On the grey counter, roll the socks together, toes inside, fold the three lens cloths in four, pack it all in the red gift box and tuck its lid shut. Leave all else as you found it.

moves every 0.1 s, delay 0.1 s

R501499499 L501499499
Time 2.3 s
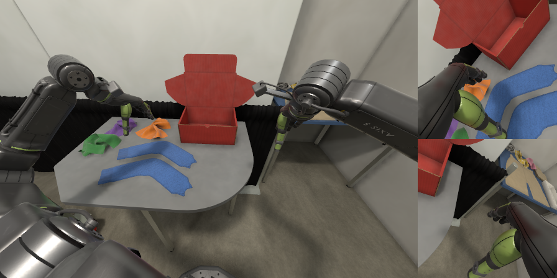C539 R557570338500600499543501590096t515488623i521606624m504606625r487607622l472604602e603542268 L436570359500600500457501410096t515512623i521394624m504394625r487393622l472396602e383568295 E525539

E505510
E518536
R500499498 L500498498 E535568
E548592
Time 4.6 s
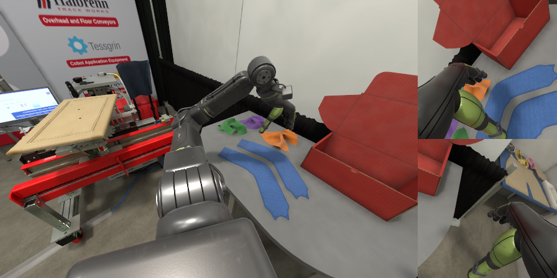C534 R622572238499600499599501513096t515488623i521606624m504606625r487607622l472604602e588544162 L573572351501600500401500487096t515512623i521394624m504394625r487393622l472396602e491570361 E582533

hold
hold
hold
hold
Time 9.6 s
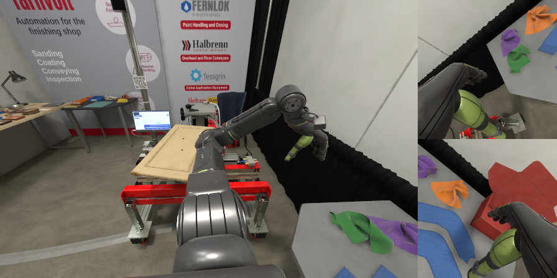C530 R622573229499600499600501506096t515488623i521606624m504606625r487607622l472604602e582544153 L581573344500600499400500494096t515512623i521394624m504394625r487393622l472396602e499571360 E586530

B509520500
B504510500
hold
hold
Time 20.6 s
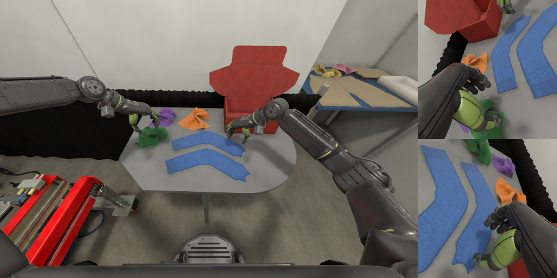C548 R532620358500600500415500553054t515512624i521580626m504581625r488580622l472582609e599587290 L438601358500600499416499445051t515486624i521421625m504419625r488420622l472418609e384529282 E500548

R500505499t500504500m500496500 L527529513501510499500t501477496i500512498m500506499e529505532
R500505499t500504500i500496500m500495500r500496500l500496500 L527530512500510500500t500497500i500503500m500505500r500504500l500504500e541495535
R500505500t500504500 L521522509501508500500i500500501m500504501e537493527
R500506500t500509498i500494499 L510509504e519497513
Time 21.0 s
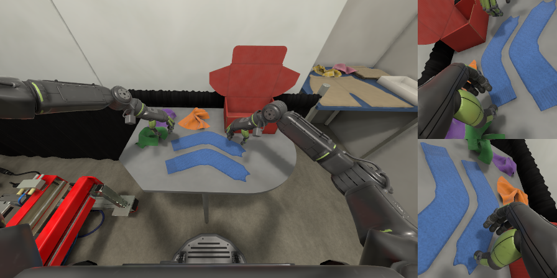C548 R532622358500600500415500553044t515517624i521576626m504576625r488576622l472578609e599588290 L449615364500600499409499459032t516473623i521428625m504425625r488424622l472422609e397531296 E500548

Rt501520496i500489498m500495499 L502500500e505499503
Rt500504500i500498500m500499500 Le501500501
Rt500495501i500504501m500501500
Rt499489502
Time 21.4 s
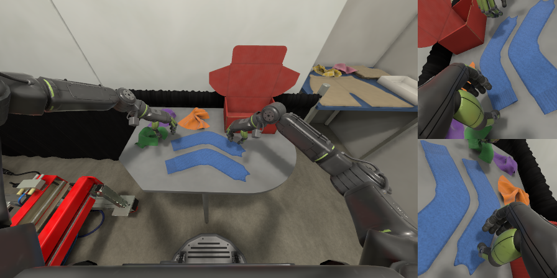C548 R532624358500600500415500553027t516529623i521569625m504572625r488575622l472577609e599589289 L450616365500600500408500460040t515481624i521426626m504425626r488425622l472423609e402530299 E500548

hold
hold
R500499499 L500498498
R499499499 L500497498
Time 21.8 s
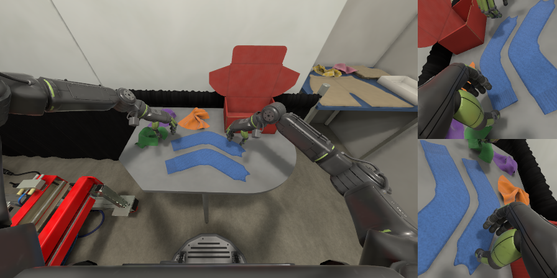C548 R532624358500600500415500553040t515520624i521574626m504574625r488575622l472577609e598589289 L450616365500600500408500460040t515481624i521426626m504425626r488425622l472423609e402530299 E500548

hold
hold
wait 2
L497498498500499501500
L491497498
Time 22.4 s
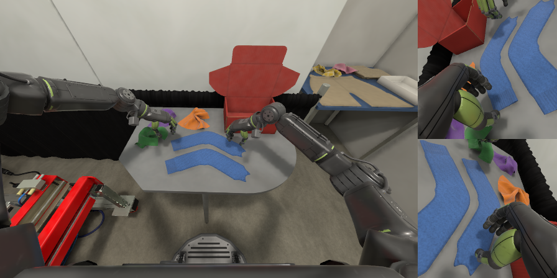C548 R532624358500600500415500553040t515520624i521574626m504574625r488575622l472577609e598589289 L450615364500600500408500460040t515481624i521426626m504425626r488425622l472423609e401529298 E500548

L485495497501498502500
L479493496502496502500
L473491495502495502500
L468491493502494502500
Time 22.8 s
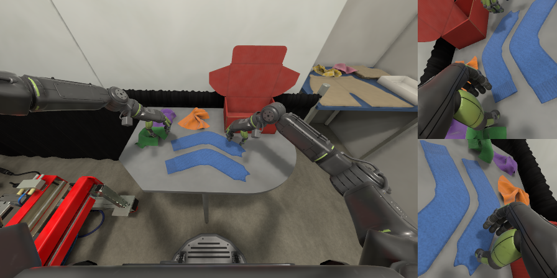C548 R532624358500600500415500553040t515520624i521574626m504574625r488575622l472577609e598589289 L443613363498600502410499456040t515481624i521426626m504425626r488425622l472423609e398527295 E500548

L464491490502493503500
L462490487502492503500
L461490484502492502500
L461492480502491500500
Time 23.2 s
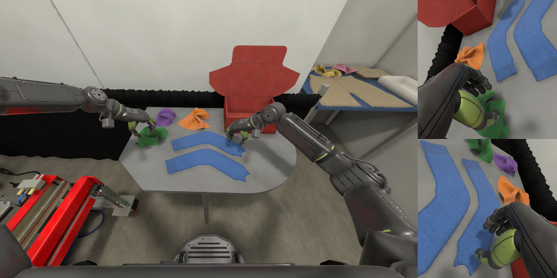C548 R532624359500600500415500553040t515520624i521574626m504574625r488575622l472577609e598589290 L425609359494600505416497445040t515481624i521426626m504425626r488425622l472423609e388523284 E500548

L462494476502490499500
L467496473502490498500
L473498471502491497500
L481502469502492495500
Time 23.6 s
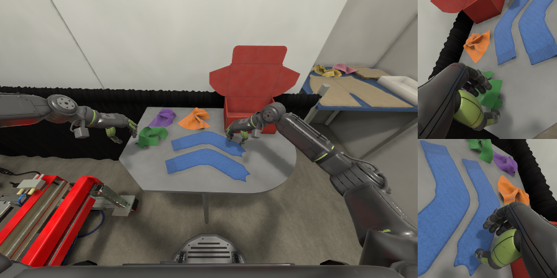C548 R532624359500600500415500553040t515520624i521574626m504574625r488575622l472577609e599589290 L412608349496600507424501435040t515481624i521426626m504425626r488425622l472423609e380522272 E500548

L490506468502492492500
L500508469502493490500
L510507472502495489500
L515505477502497488500e486532470
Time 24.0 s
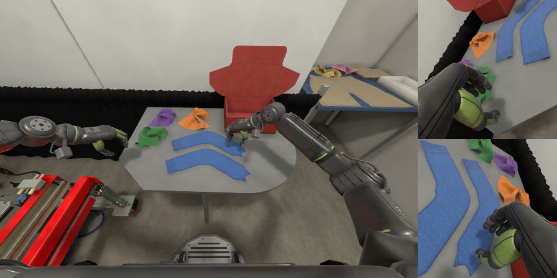C548 R532624359500600500415500553040t515520624i521574626m504574625r488575622l472577609e599589290 L409611337508599511433513427040t515481624i521426626m504425626r488425622l472423609e371529255 E500548

L512502486503498489500e488538473
L504500494503499492500e491541478
L497499500502501494500e495539486
L496500504501502495500
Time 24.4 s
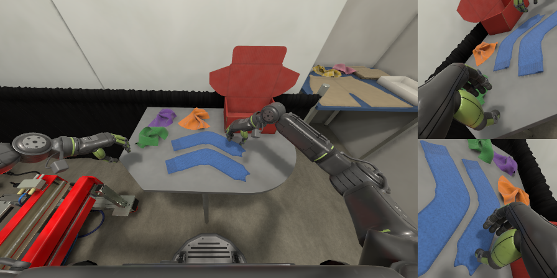C548 R532624359500600500415500553040t515520624i521574626m504574625r488575622l472577609e598589290 L413612333523596515437527427040t515481624i521426626m504425626r488425622l472423609e365548242 E500548

Re500500500 L499502507500503496500e500539500
L503502509500504497500e502540504
L509503511500506497500e505539512
L514503512499507498500e508537519
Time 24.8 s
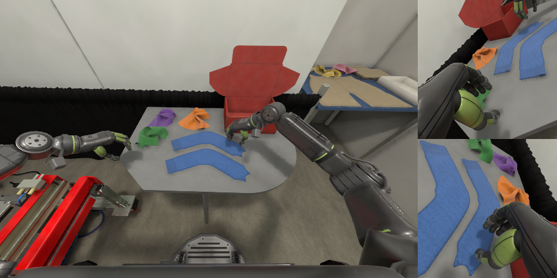C548 R532624359500600500415500553040t515520624i521574626m504574625r488575622l472577609e599589290 L413613336529595514435530430040t515481624i521426626m504425626r488425622l472423609e366560242 E500548

L518501515499507499500e510532524
L522501516498508500500e512529528
L524498517498509501500e513523531
L525495517499509502500e514516533
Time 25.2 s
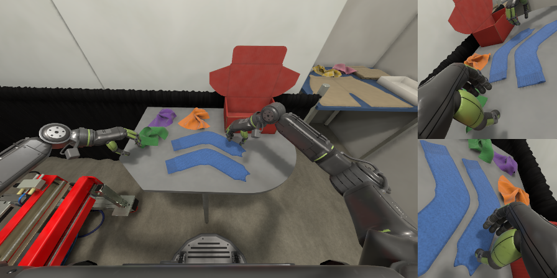C548 R532624359500600500415500553040t515520624i521574626m504574625r488575622l472577609e599589290 L422615343531595508427529438040t515481624i521426626m504425626r488425622l472423609e370575251 E500548

L527493517499509503500e515512534
L527490517499510505500e517508536
L527488516500510506500e518505535
L526486515500509506500e518500534
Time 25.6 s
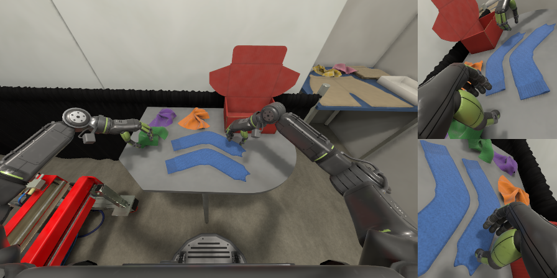C548 R532624359500600500415500553040t515520624i521574626m504574625r488575622l472577609e599589290 L432612350526596502417523449040t515481624i521426626m504425626r488425622l472423609e376580266 E500548

L524486514500508507500
L522485513500507507500
L519484511500506507500
L517484509501506508500
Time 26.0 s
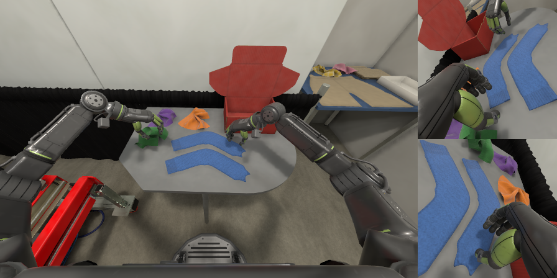C548 R532624359500600500415500553040t515520624i521574626m504574625r488575622l472577609e598589290 L443605357515599499409513460040t515481624i521426626m504425626r488425622l472423609e386579283 E500548

L515485508501505508500
L513486507501504506500
L511487506501503505500
L509489504501502505500e508489513
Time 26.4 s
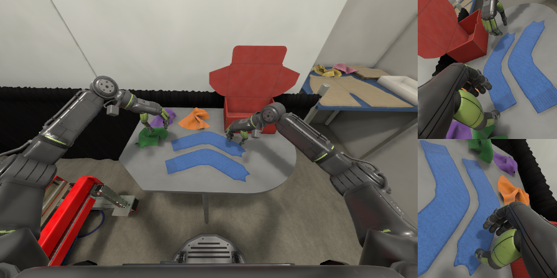C548 R532624359500600500415500553040t515520624i521574626m504574625r488575622l472577609e598589290 L447600360506600499406505466040t515481624i521426626m504425626r488425622l472423609e390576289 E500548

L507491503501502504500
L504493501500502503500
L502496500500501502500
hold
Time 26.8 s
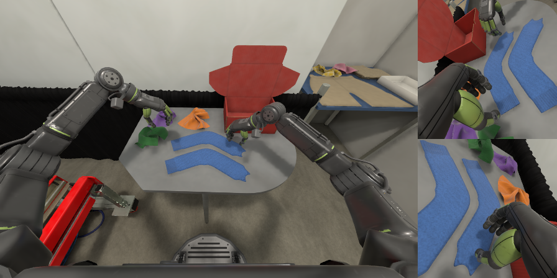C548 R532624358500600500415500553040t515520624i521574626m504574625r488575622l472577609e598589290 L450597361500600500405500468040t515481624i521426626m504425626r488425622l472423609e393572293 E500548

hold
L503509501i500501500m500501500r500501500l500501500
L506520504t500495499i500504499m500502499
L509531507t500501500i500501500m500501500
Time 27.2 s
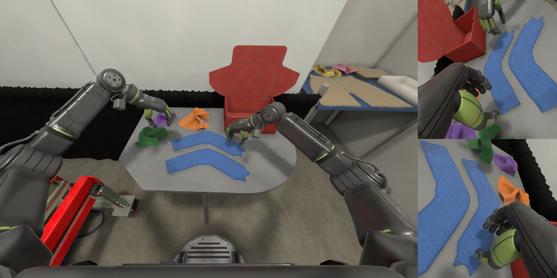C548 R532624359500600500415500553040t515520624i521574626m504574625r488575622l472577609e598589290 L450600362500600500405500468040t515481624i521426626m504426625r488425622l472424609e393572294 E500548

L510538508t500494499i500504499m500502499
L511541509t500501500i500499500m499500500
L510540509t500501501
L509531506m500499501
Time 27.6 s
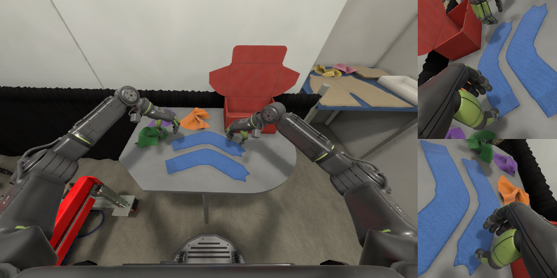C548 R532624359500600500415500553040t515520624i521574626m504574625r488575622l472577609e598589290 L455616366500600499405500468035t515478623i521429625m504427625r488426622l472424609e398579295 E500548

L506521504
L503510502
hold
hold
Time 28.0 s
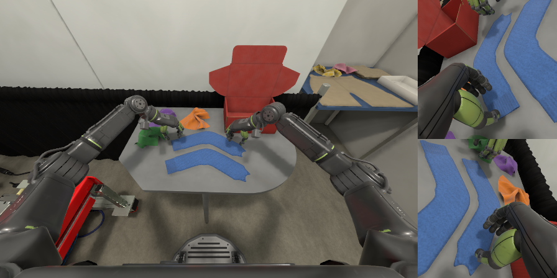C548 R532624358500600500415500553040t515520624i521574626m504574625r488575622l472577609e598589290 L457625368500600500405500468038t515480625i521427625m504426626r488426622l472424609e402583296 E500548

hold
R501504500500501500500t500501500i500499500m500499500r500499500l500499500 L503503501501499499500
R501509501 L507508505501498499500
R500515501500501501500 L509513507500498500500
R501518502 L509517507500498501500
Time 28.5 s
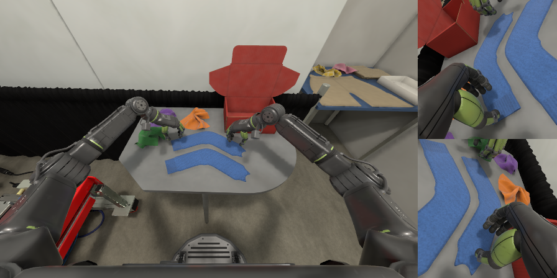C548 R532626359500600500416500554039t515520624i521574626m504574625r488575622l472576609e598590289 L458626370501600501406501467038t515480625i521427625m504426626r488426622l472424609e403584296 E500548

R501521501500501500500 L506519504500498500500
R500520500 L503519501
R500517499 L501515500
R499511499 L501511499e503501500
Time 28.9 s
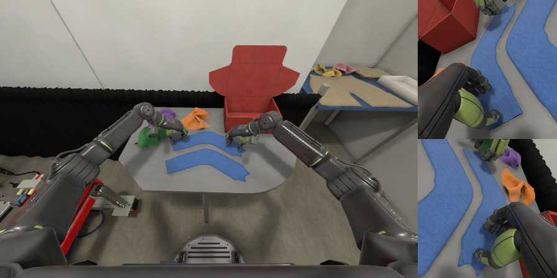C548 R532635360500600500417500555038t515521624i521573626m504573625r488574622l472576609e597593288 L461635372501600500407501464038t515480625i521427625m504426626r488426622l472424609e407587297 E500548

R500505499 L500505499
hold
hold
hold
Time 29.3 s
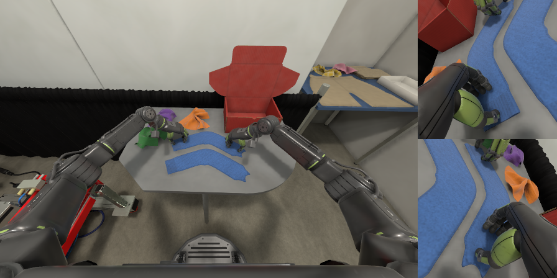C548 R532638360500600500417500555038t515521624i521573626m504573625r488574622l472576609e596594287 L461638372501600500407501464038t515480625i521427625m504426626r488426622l472424609e408588297 E500548

R500499499 L500500498
R500500499 L500501499
R500502499 L500501499
R500502499 L500501499
R500502499 L500502499
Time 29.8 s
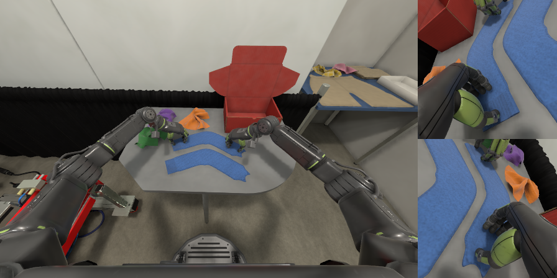C548 R532639360500600500417500555038t515521624i521573626m504573625r488574622l472576609e596595287 L461639372501600500407501464038t515480625i521427625m504426626r488426622l472424609e408588297 E500548

R500501499 L500502499
R500502499 L500501499
R500502499 L500501499
R500502499 L500502499
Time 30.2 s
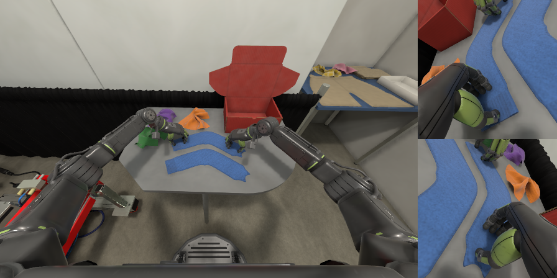C548 R532641360500600500417500555038t515521624i521573626m504573625r488574622l472576609e596595287 L461640372501600500407501464038t515480625i521427625m504426626r488426622l472424609e408589297 E500548

R500501499 L500502499
R500502499 Lt500499499
R499502500
R499502500 Lm500500499
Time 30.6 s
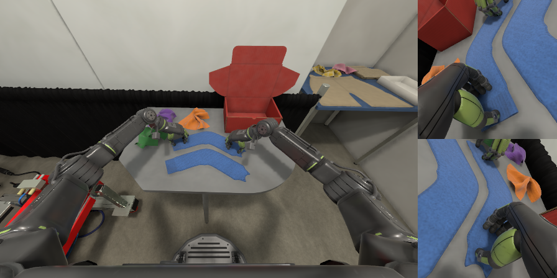C548 R532642360500600500417500555038t515521624i521573626m504573625r488574622l472576609e596596287 L461640372501600500407501464038t515480624i521427625m504427625r488426622l472424609e409589297 E500548

R500503499 L500502498
hold
L499502499500500501500t500499501i500499501m499500501
Lt500497500i500501500r500505500l500505500
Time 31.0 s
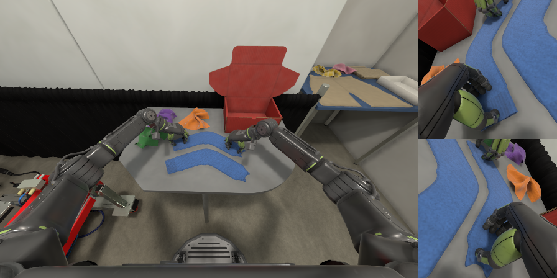C548 R532642360499600500417499555038t515520624i521573625m504573625r488574622l472576609e596596287 L461640372501600501407501464037t515480624i521427625m504427624r488426622l472424609e409589297 E500548

Ri501501500 Lt501492499i500504499m500501500r500506500
Lt501488498i500506499m500503499r500506500l500506500
Rt500505499i500497499m500499500r500493500l500494500 Lt501485497i500508499m501504499
Rt501516497i500491498m500496499 Lt501486497i500508499m500505500r500502500
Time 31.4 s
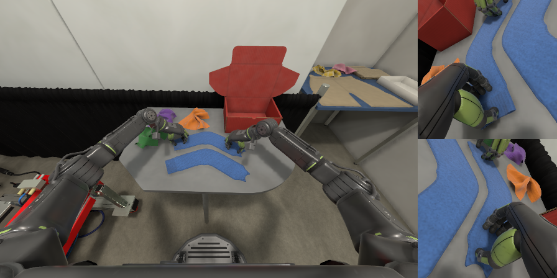C548 R532642360499600500417499555038t515520624i521573625m504573625r488574622l472576609e595596287 L461640373500600501407501464026t516471623i521431624m504429624r488432622l472430609e409589297 E500548

Rt502527493i499485497m500493499 L500502498t500493498i500505499r500503500l500503500
Rt503526492i499485497m500492498r500497500l500497500 Lt500500501i500502500m500503500r500504500l500504500
Rt501513496i500491498m500494499r500496500l500496500 L499502498t499505502r500504500l500504500
Rt500499501i500497500m500497500r500495500l500494500 Lt499506502i500499501m500501501r500503500l501503500
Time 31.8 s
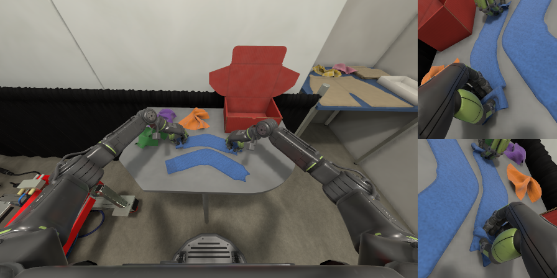C548 R532642360499600500417499555006t517543619i520561623m504567623r488567622l472570609e595596287 L461641372501600501407501464011t516462621i521437624m504433624r488435622l472433609e409589297 E500548

Rt499494503i500499501m500499501r500495500 Lt500505502r500502500l501502500
R501502499t499492503i500500501r500496500l501496500 Lt500505501r500502500l500502500
Rt499493503i500501501m500500501r500497500l501497500
Rt499494502r500497500l500497500 L499503499t500503501i500499501r500502500l500502500
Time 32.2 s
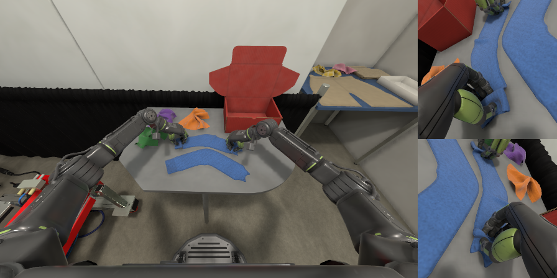C548 R532642360499600500417499555007t516539621i521559624m504564624r488562622l472564609e595596287 L461640372501600501407501464017t515467623i521437624m504434624r488438622l473436609e409589297 E500548

Rt500495502i500502501r500499500l500499500 Lr499500500l501500500
Rt500493502i500505501m500502501r500504500l500504500 Lt500504501i500497501m500499501r500496500l500497500
Rt500490502i500508501m500504501r500509500l500508500 Lt500506501i500495501m500497501r500492500l500492500
Rt500490501i500509501m500505501r500509500l500509500 Lt500507501i500494501r500492500l500492500
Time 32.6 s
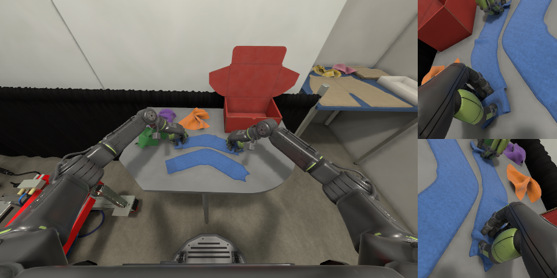C548 R532642360499600500417499555013t515535623i521560624m504564624r488560622l472563609e595596287 L461640373501600501407501464018t515469624i521437625m504434625r487438622l473436609e409589297 E500548

Rt499490501i500508501m500505501 L499503498t500506501i500494501m500496501
Rt499491501i501506501 L499503498t500506501i501494501
Rt499492501i501505501m499503501 Li501495500m500497500
R500503498 Lt500505500
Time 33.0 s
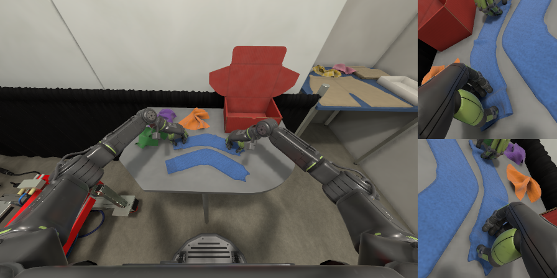C548 R532642360499600500417499555027t515526624i521568625m504568625r488569622l472571609e595596287 L461640373501600501407501464027t515474624i521433625m504432625r487431622l473429609e409589297 E500548

Rt500504500i500499500m500499500r500495500l500495500 L499502499t500499500i500501500m500501500r500502500l500502500
Rt502519496i499492498m500495499 Lt500493499i500503500r500506500l500506500
R501503498t504532490i499485496m501492498 Lt502481495i499510498m500505499
R501502498t504535486i499482495m500490497l500498500 L499503498t503470490i499515496m500507498
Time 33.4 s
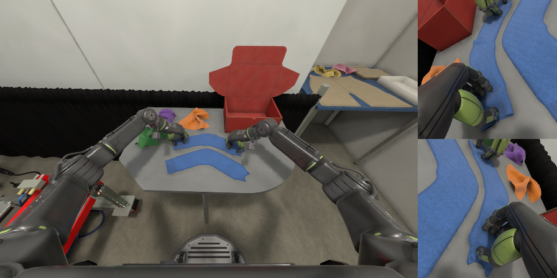C548 R532642360499600500417499555025t515528624i521568625m504568625r488566622l472568609e595596287 L461640373500600501407501464027t515474624i521432625m504431625r487432622l473431609e409589297 E500548

Rt503525488i500485495m500491497r500498500l500497500 Lt504467485i499518494m500510497r500502500l500502500
R500501499t501513494i500489496m500494498r500496500l500496500 L499501498t502479490r500502500l500502500
R500502499t501506498i500491498m500497500r500495500l500496500 Lt501489495i500510497r500503500l500503500
Rt500499501i500494499m500499501l500497500 L499502499t500495499i500507499m500501501r500503500l500503500
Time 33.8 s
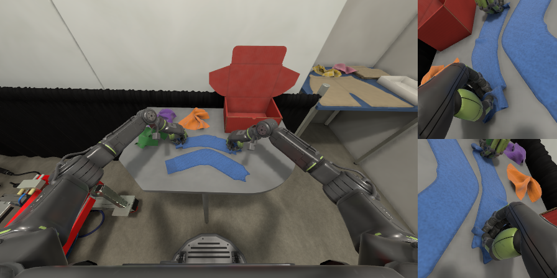C548 R532642360499600500417499555000t517549618i521561624m504560623r488562622l472563609e595596287 L461641372500600501407501464000t517453618i520439623m504440623r487437622l473436609e409589297 E500548

Rt499495503i500496500r500497500l500497500 Lt500501501i500505499m500500501r500503500l500503500
Rt499494503i500497500m500500501r500497500l500497500 Lt499503502i500504500r500503500l500503500
Rt499494503i500498500r500499500l500498500 Lt499504502i500503500r500502500l500501500
R501503498t500493503i500501501m500502501r500502500l500502500 Lt499507503i500501500m500499501r500499500l500499500
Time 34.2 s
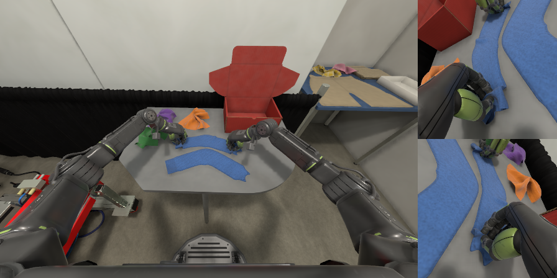C548 R532642360499600500417499555001t516543621i521559624m504560624r488558622l472560609e595596287 L461641373501600501407501464001t516456620i521440624m504440624r487441622l472439609e409589297 E500548

Rt499489503i500502501m500501501r500504500l500504500 L499503498t499507503i500498501m500498501r500501500l500501500
Rt499489503i500503502m500502502 Lt500499500i500501499m500500501
Rt499490502 Lt501491497i500504499m500502500
Rt499492502i500503501 Lt501492497i500504499
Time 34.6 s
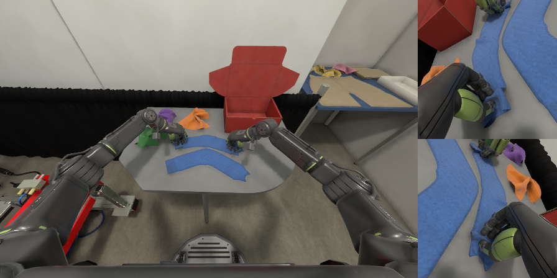C548 R532642360499600501417499555010t515535624i521559625m504560625r488561622l472563609e595596287 L461641373501600501407501464005t515460622i521441624m504440624r487442622l472440609e409589297 E500548

Rt500503500i500499500m500499500r500494500l501494500 Lt502486495i500507498m500503499
R501503499t502515496i500493498m500497499 Lt503479490i499512496m500505498r500501500
Rt503523492i500489496m500494498 Ll500501500
Rt502521492i500489496r500497500l500497500 Lt502482491
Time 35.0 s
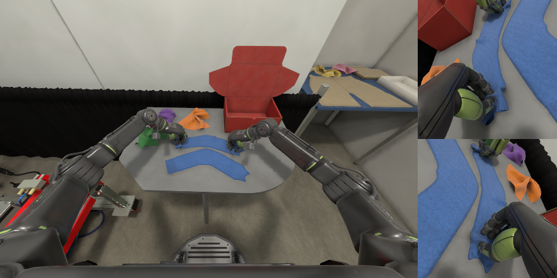C548 R532642360499600500417499555008t515536624i521558625m504560625r488557622l472559609e595596287 L461641373501600501407501464000t516456621i521441624m504442624r487442622l472440609e409589297 E500548

R501502498t503522489i499487494m500493497r500498500 Lt504473485i499518493m501507498r500501500l500502500
Rt503522489i499486494l500498500 Lr500502500
Rt504529483i498481491m501492496r500499500 L499502499t505470482i500520492m501508497
Rt505530482i498480491m501491496r500499500 Lt505469481i500521491m500508496l500501500
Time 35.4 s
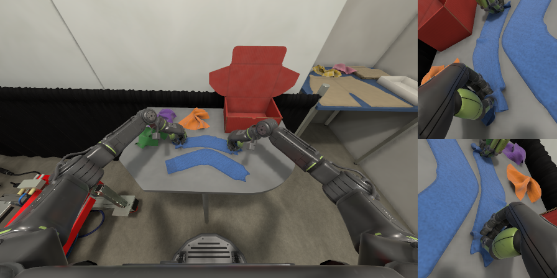C548 R532642360499600500417499555000t516545621i522556624m504556624r488554622l473556609e595596287 L461641372501600501407501464000t515455622i520441624m504443624r487444622l472442609e409589297 E500548

R500503498t505529482i496480491r500498500l500499500 Lt505469481i499522491r500501500l500501500
Ri492484492m500490496l500499500 Lm500509496r500501500
Ri492485493l500498500 Ll500501500
Rt505527483i493484492r500499500 Lt505470481i497523490r500501500l500501500
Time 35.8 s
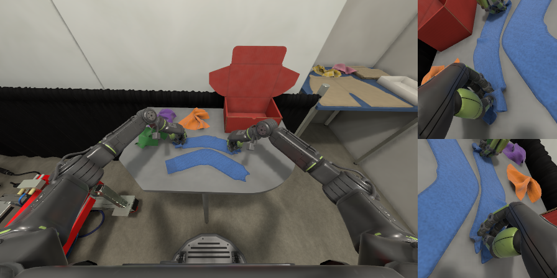C548 R532642360499600500417499555000t515550619i527552623m504556624r488552622l473555609e595596287 L461640373501600501407501464000t515453621i522440625m504444624r487445622l472443609e409589297 E500548

Ri492486494 Lr500501500
Ri492486493r500499500 Lm501509496l500501500
Ri494484492m501489496l500499500 Lr500501500
Rt506527483i494483491m502488495r500499500 Lt505471482m501510495r500501500
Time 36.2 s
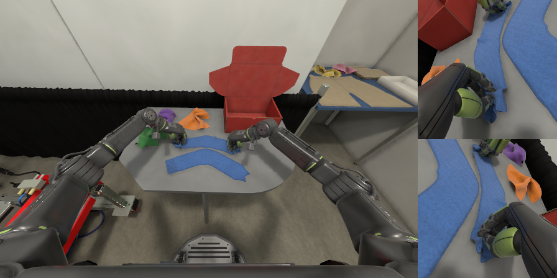C548 R532642360499600500416499555000t514550619i524552624m503556624r488551622l473553609e595596287 L461640373501600501407501464000t516451620i526442625m504443624r487446622l472444609e409589297 E500548

Ri497481490
Lr500501500l500501500
R501503499
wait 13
R499497499 L500497498
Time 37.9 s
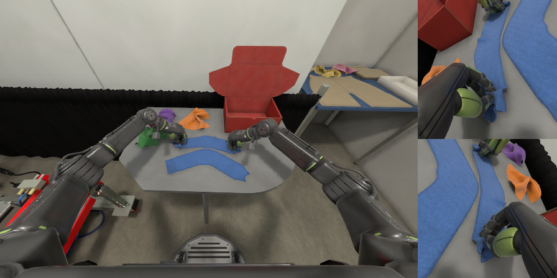C548 R532642360499600500417499555000t512551619i521553624m504557625r488551622l472552609e595596287 L461640373501600501407501464000t516450620i527442625m504443625r487447622l472446609e409589297 E500548

R498490499 L501491498
R496482499i499480490 L502482499
R496476498 L503477498
R496476496 L503476495
